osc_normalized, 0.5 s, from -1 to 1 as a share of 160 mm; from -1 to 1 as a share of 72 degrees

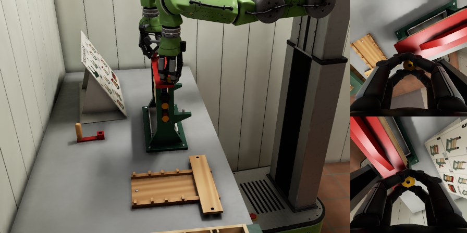R 550 -68 262, 0 0 -100, 84 -55 0, 0, tips 20 -1 144, 18 4 146, -18 3 144, -18 -6 145. L 537 189 262, 2 -3 -100, -55 -84 1, 0, tips 20 2 143, 18 -4 146, -18 1 143, -18 8 144. Base. Camera 784 1319 763, -20 -85 -49, -97 23 -1

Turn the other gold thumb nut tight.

[-0.005, 0.002, 0.007, 0.003, -0.003, 0.180, 0.55, 0.000, -0.190, 0.045, 0.000, 0.237, 0.080, 0.000, 0.233, 0.077, 0.000, -0.224, 0.079, 0.006, -0.020, 0.008, -0.004, -0.002, 0.193, 0.55, 0.004, 0.188, 0.045, 0.000, -0.250, 0.088, 0.000, -0.227, 0.078, 0.000, 0.190, 0.070, 0.000, 0.000, 0.000]
